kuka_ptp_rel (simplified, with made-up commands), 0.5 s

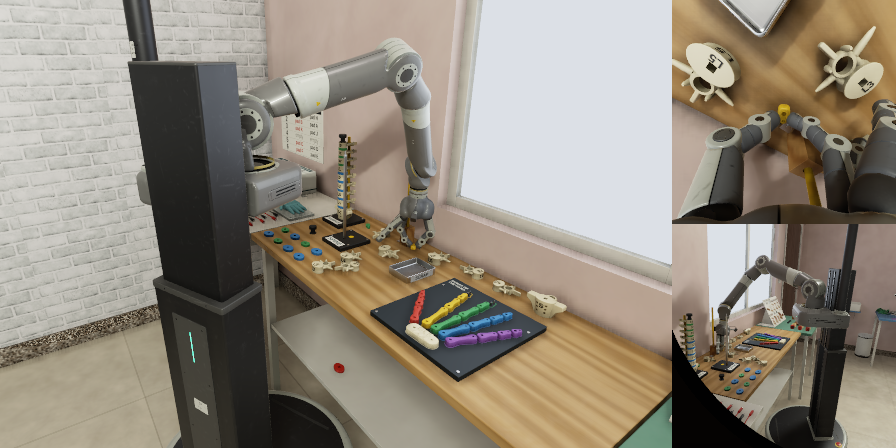R joints 42 68 27 89 -52 35 -105, 626 -207 37, 9 5 -99, -22 97 3, 8, tips 0 -17 176, 30 116 164, 0 14 178, -30 112 167. Torso joints 875. Base. Camera -665 -705 644, 78 50 -37, 54 -84 0

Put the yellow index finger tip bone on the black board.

PTP_REL {A1 0.81, A2 -1.67, A3 0.31, A4 1.46, A5 0.35, A6 0.26, A7 0.04}
GRIP(0.0)
SET_index({index_x 0.0, index_y -1.5, index_z 1.3})
